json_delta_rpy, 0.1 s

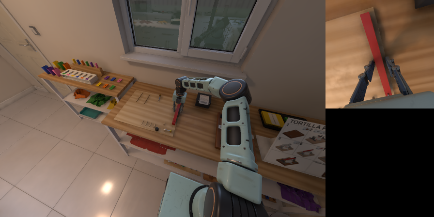R 599 244 31, 0 0 -100, 3 -100 0, 42. Base. Camera -6 161 729, 62 22 -75, 33 -94 0

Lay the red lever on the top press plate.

{"arm": {"grip": 0.01}}
